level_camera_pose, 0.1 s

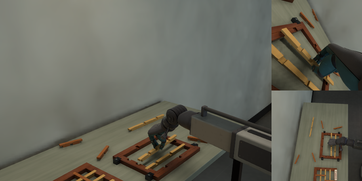R 101 641 1210, 17 96 24, -79 -2 62, 10, tips 14 35 122, 24 59 122, 6 59 123, -8 29 64, -17 31 57. Base. Camera 687, 0 30 95, 100 0 0
R525660552517596524421498562010t500500500i500500500m500500500r500500500l500500500 B500500500

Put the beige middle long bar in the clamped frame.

R524661552516596524421498562000t501512496i499496499m499493497r500500499l501499501
